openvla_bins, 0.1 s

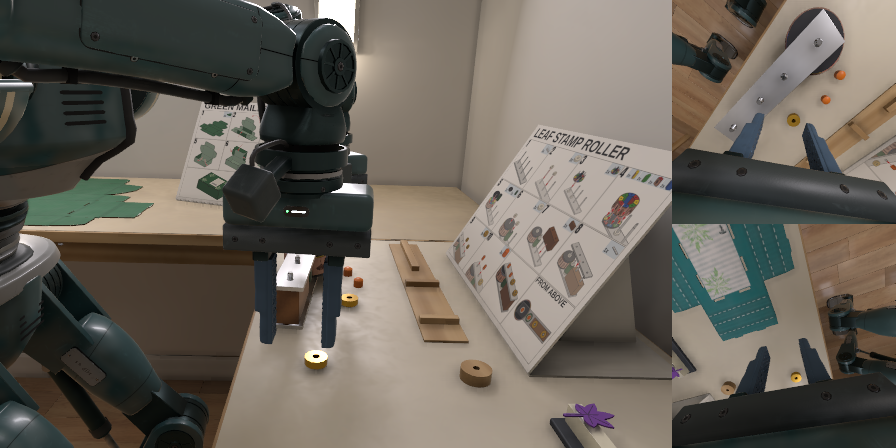R -31 87 404, -4 96 28, -100 -6 5, 40. L -16 16 728, -3 96 27, 88 -10 46, 52. Base. Camera 328, 3 -96 -28

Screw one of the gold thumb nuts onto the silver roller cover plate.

128 128 128 128 128 128 92 135 135 128 129 98 120 121 128 128 128
